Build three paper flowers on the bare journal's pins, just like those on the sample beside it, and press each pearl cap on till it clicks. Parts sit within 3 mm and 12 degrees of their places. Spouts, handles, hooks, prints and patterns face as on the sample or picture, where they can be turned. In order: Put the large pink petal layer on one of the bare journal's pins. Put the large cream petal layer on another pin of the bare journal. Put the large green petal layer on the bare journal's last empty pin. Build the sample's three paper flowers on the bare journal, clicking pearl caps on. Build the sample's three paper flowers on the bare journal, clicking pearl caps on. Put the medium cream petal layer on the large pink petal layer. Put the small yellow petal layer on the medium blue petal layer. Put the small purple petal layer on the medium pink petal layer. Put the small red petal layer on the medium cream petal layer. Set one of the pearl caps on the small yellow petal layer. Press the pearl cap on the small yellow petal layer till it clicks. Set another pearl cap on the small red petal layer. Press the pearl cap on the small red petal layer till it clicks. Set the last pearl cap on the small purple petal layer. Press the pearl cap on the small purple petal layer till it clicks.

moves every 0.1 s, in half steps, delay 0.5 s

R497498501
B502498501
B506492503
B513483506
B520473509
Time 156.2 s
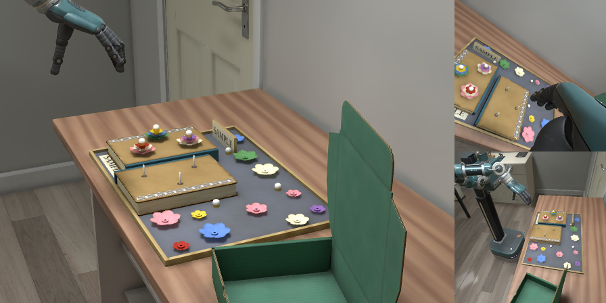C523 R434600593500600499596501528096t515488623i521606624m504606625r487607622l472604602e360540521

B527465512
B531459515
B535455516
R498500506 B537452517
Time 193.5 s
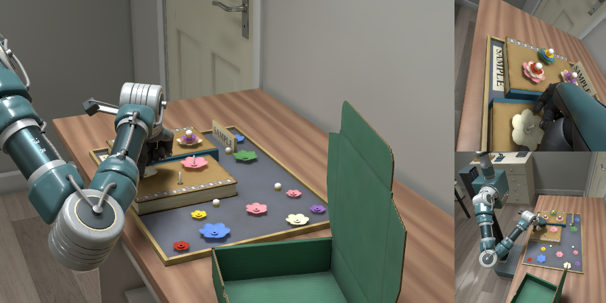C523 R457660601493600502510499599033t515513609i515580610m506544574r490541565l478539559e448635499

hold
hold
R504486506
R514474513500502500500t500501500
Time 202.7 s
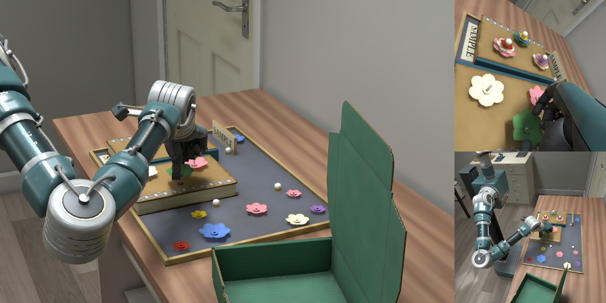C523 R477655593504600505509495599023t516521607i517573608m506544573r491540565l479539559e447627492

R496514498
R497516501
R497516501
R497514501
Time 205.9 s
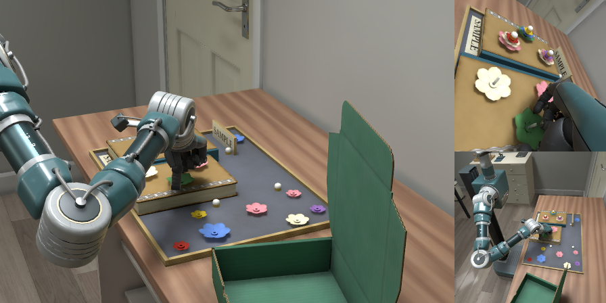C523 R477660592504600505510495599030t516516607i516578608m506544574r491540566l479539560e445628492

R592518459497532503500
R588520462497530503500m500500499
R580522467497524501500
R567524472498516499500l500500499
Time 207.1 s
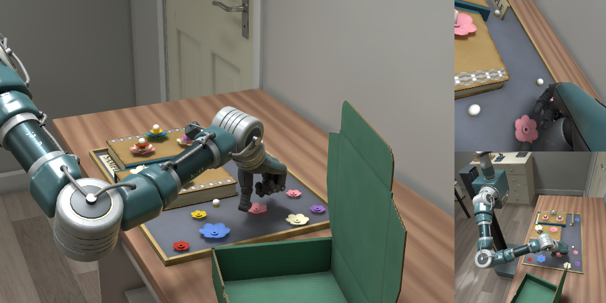C523 R514665576499600500548500588026t516518607i516576608m506544574r491540566l479539559e449628495

R497512503
R497516503
R499514502
R499510502
R497506501
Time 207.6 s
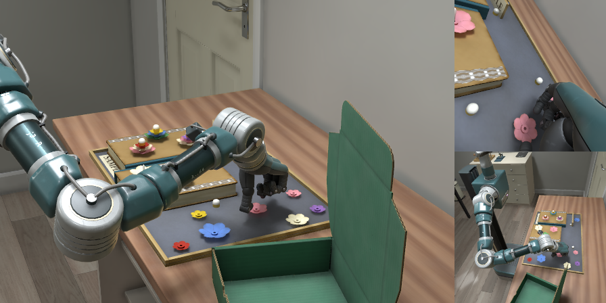C523 R515666576500600500548500588026t516518607i516576608m506544574r491540566l479539559e450628495

hold
hold
hold
Rt501501500
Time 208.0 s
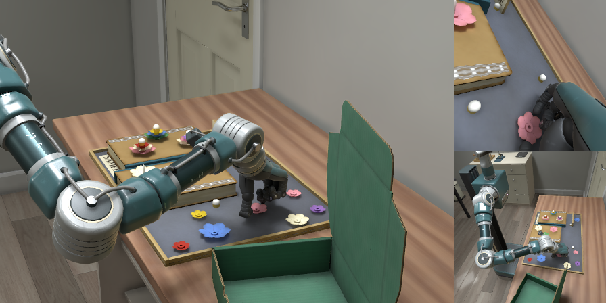C523 R515669576500600500549500587026t516518607i516576608m506544574r491540566l479539559e449629496

Ri500499499m500500499r499500499
Rt500502499i500498500m500500501r499500500
Rt500501499i500499500m500499500
Ri500499500m500500499r500500499l500500499
Rt500501500i500498500m500501500r500500501l501500500
Rt500499500i500499500m500501500r501500500
Rt500500501i500499500m500500499r500500499l500500499
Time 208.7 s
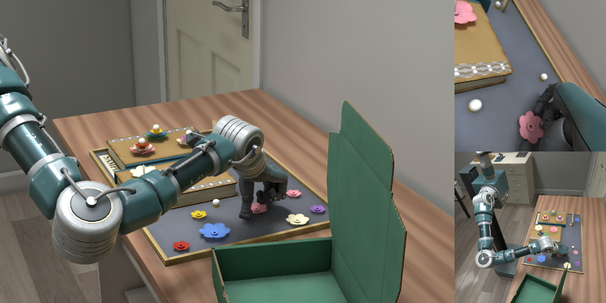C523 R515669576500600500549500587025t516519607i516575607m506544574r490540565l478539559e449630496

Rt500501500i500499500m500500501r500500501l500500501
Rt500501500m500499500r499500500l500500501
Ri500498500m500500499l500500499
Rt500501500i500499500m500499500l501500500
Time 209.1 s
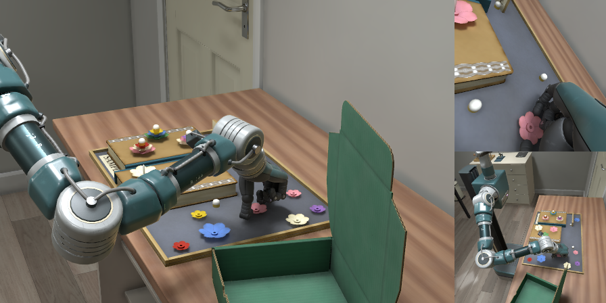C523 R515669576500600500549500587023t516520606i517573607m506544574r490540565l479539559e449630496

Rm500500499r500500499l500500499
Rt500502500i500499500m500500499
Rr501501498l500500498
Rt501501500m500500499
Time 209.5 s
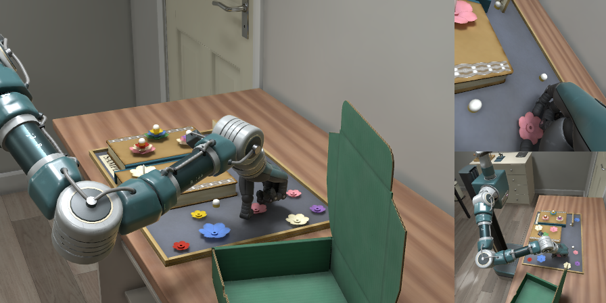C523 R515669576500600500549500587022t516521606i517572607m506543574r490540566l479539560e449630496

Rt501501500m500500499
R497496501
R497492501
R499488502l500500501
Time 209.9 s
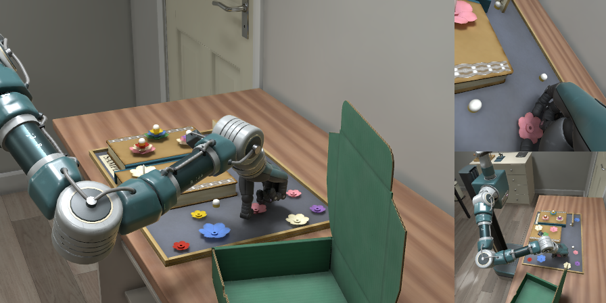C523 R515669576500600500549500587020t516522606i517571607m506543572r490540565l478539559e449630496

R499482502m500500501r499500501
R497476501
R497472501
R497470501
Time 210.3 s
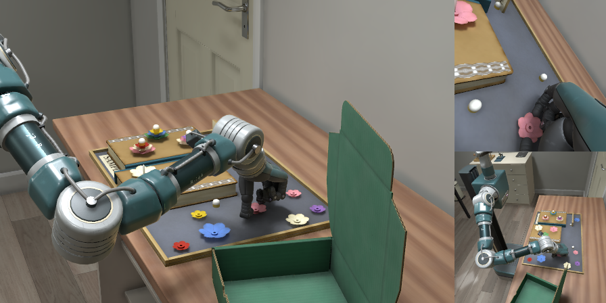C523 R515669576500600500549500587019t517523606i517571607m506543571r491541563l479539557e449630496

R497476501
hold
hold
Rm500500501
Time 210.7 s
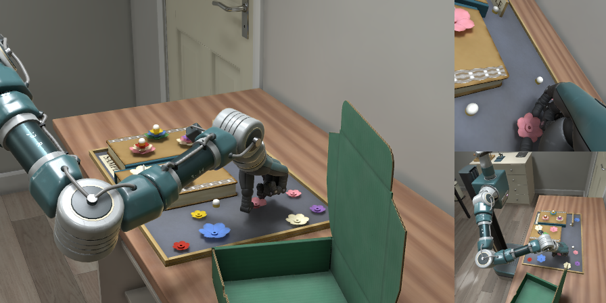C523 R515665576500600500549500587019t517523606i517571607m506543572r490541564l478539558e450629496

hold
R489496504
R476492511500498500500
R456486520500490500500
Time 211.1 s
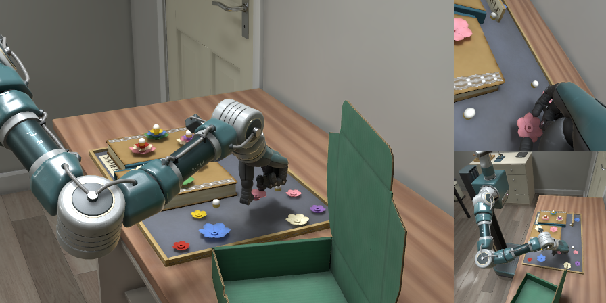C523 R515662576500600500549500587019t517523606i517571607m506543573r490541564l478539558e450627495

R437480529500478500500
R426474535500468500500
R423474536499464502500
R427476533497462501500
R431476533497460501500
R434478532499460502500
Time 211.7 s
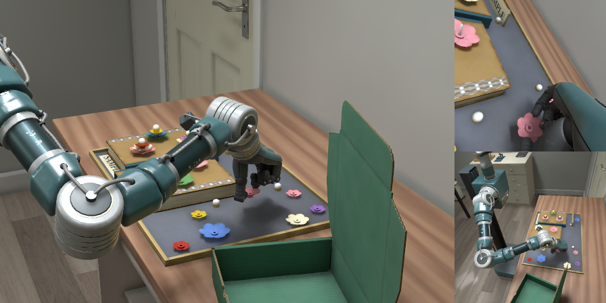C523 R510661578500600500546500589019t517523606i517571607m506543573r490541564l478539558e450627495

R434480532499462502500
R434482530499462502500
R433482530497462501500r500499501
R432484531497462501500i500501500
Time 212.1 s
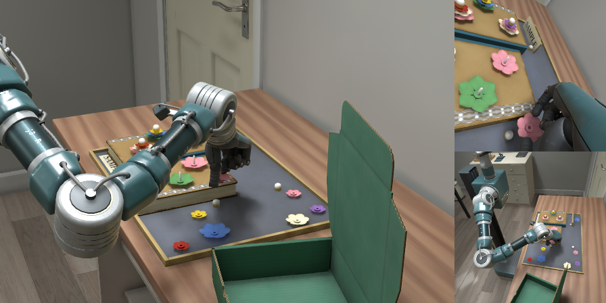C523 R496656585500600499524501597019t517523606i517571607m506543573r490541564l478539558e450626495

R428486534499462502500
R426494535499464502500
R423500536499468502500
R434504530497476501500
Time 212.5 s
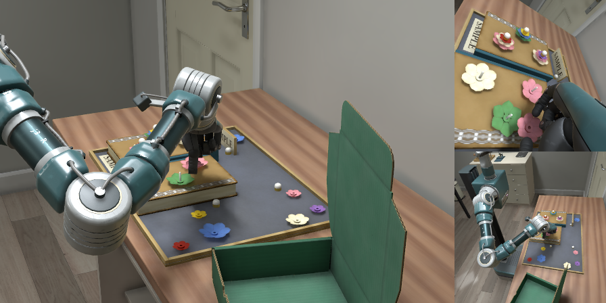C523 R482652591500600498496502600019t517523606i517571607m506543573r490541564l478539558e453627498

R454506519499486502500
R474504510
R487504505500500500500
hold
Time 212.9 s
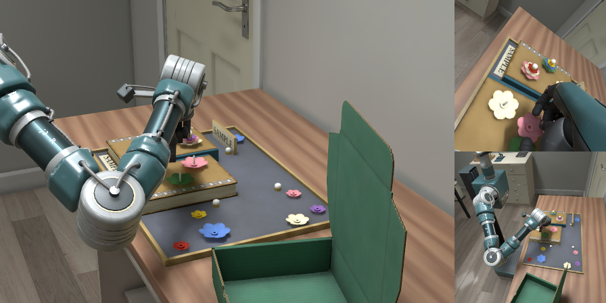C523 R468649597500600496470504595019t517523606i517572607m506543573r490540565l478539558e457630505

hold
hold
R498506499
R497514497
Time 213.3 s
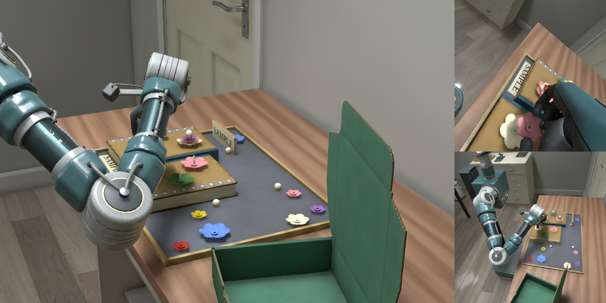C523 R458650601500600496459504591019t517523606i517572607m506543573r490540565l478539558e458633509

R497518497
R498518499
R499514502
R498508504
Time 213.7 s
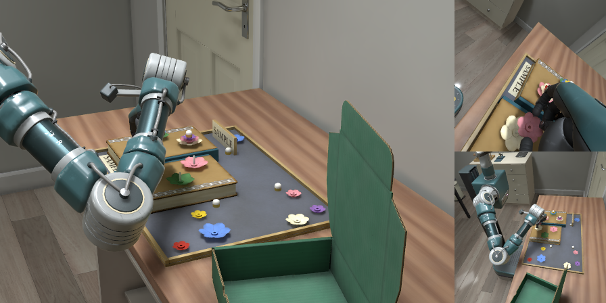C523 R458651601500600495459504591019t517523606i517572607m506543573r490540565l478539558e458633510

R498506504
R497506503
R497506501
R497504501
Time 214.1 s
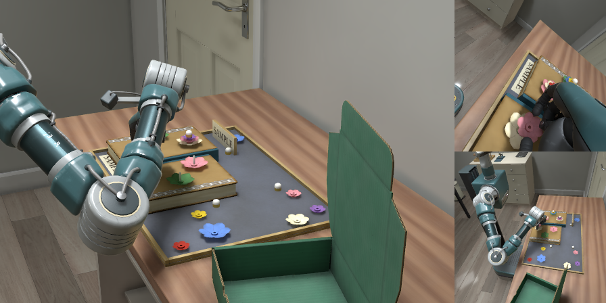C523 R458654601500600495459504591019t517523606i517572607m506543573r490540565l478539558e457634508

hold
hold
hold
R497504501
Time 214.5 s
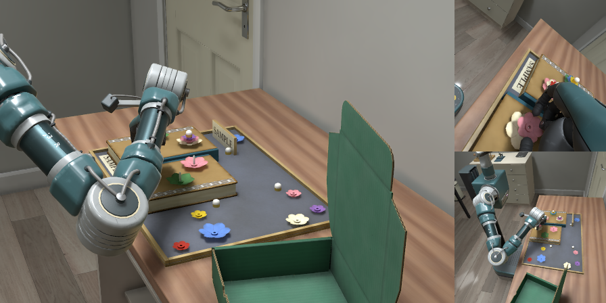C523 R458656601500600495459504591019t517523606i517572607m506543573r490540565l478539558e456634508

R497510501
R497514501
R497512501
R497510501t500499500l501500501
Rt500498500i500501500m500500501
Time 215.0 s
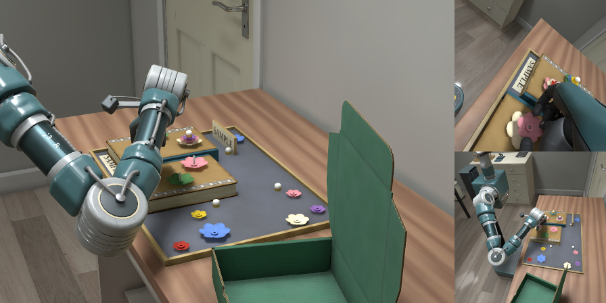C523 R458656601500600495459504591019t517523606i517572607m506543573r490540565l478539558e456634508

R497502501t500497500i500502500r500500501
Rt499497500l500500501
Ri499502500
hold
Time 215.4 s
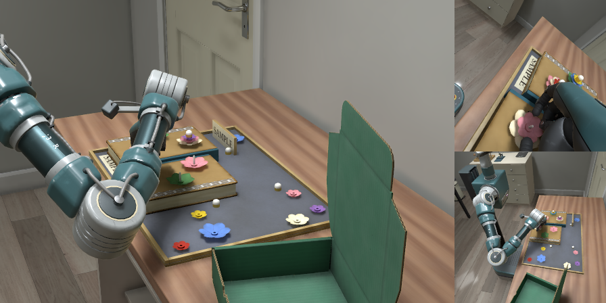C523 R458659601500600495459504591019t517523606i517572607m506543573r490540565l478539558e455635508

Ri500501500
hold
hold
hold
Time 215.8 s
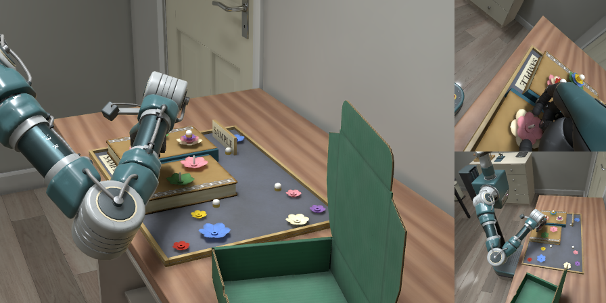C523 R458660601500600495459504591024t516520606i517573607m506543574r490540566l479539559e455635507

hold
hold
hold
hold
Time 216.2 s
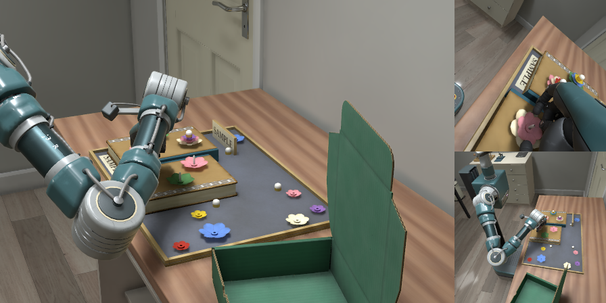C523 R458660601500600495459504591025t516519606i517575607m506543574r490540566l478539560e455635507

R500486504
R508474512t500499500i500501500
R524466535
R540470559502502501500
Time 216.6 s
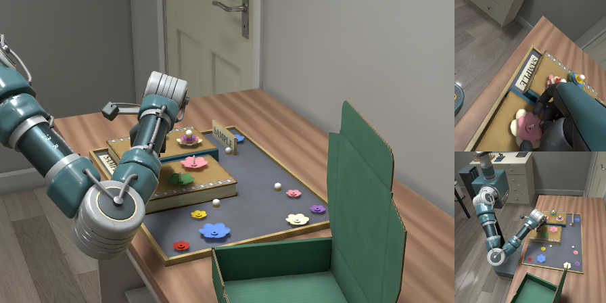C523 R458659601500600495459504591025t516519606i517575607m506543574r490540566l478539560e455635507

R552474575
R558480582
R560482583501502498500
R559486585
R561490585503502499500
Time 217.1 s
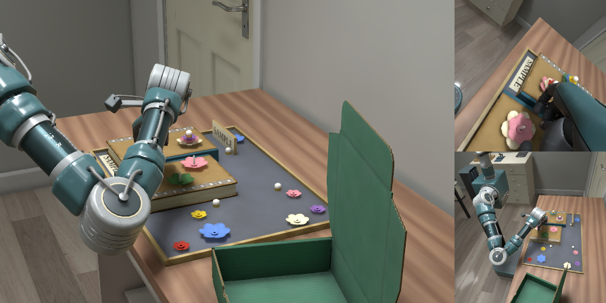C523 R460655604500600496459504591026t516519606i517575607m506543574r490540566l478539560e458635512

R561494585503502499500
R562500584503504497500
R562504584503504497500
R562508584
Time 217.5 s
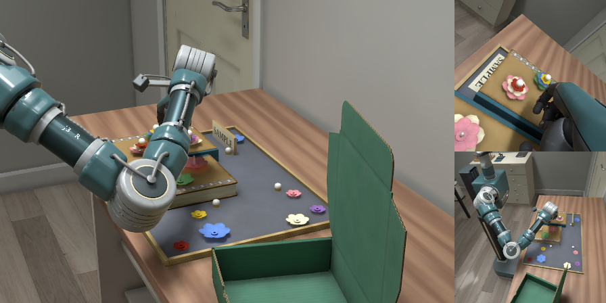C523 R472651620499600496460503592026t516518606i517576607m506543574r490540566l478539560e466635530

R560514583503502499500
R558526582
R554538576503504497500
R543550560
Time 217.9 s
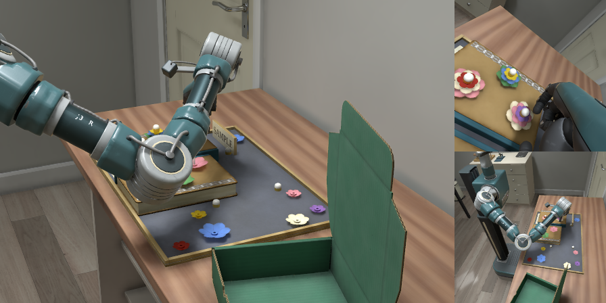C523 R485650638499600497462502592026t516518606i517576607m506543574r490540566l478539560e471631548

R532556542
R516548524
R504532511
R499516502
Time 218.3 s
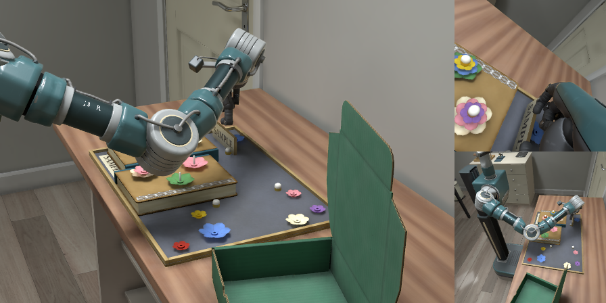C523 R497653655499600499463501593026t516518606i517576607m506543574r490540566l478539560e472626566

R498506499
hold
hold
hold
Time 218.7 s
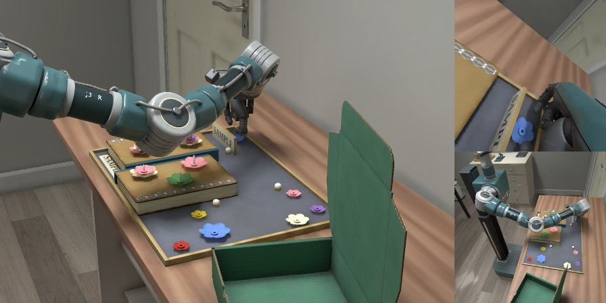C523 R505663665500600500464500593026t516518606i517576607m506543574r490540566l478539560e470624578

hold
hold
R496500498
hold
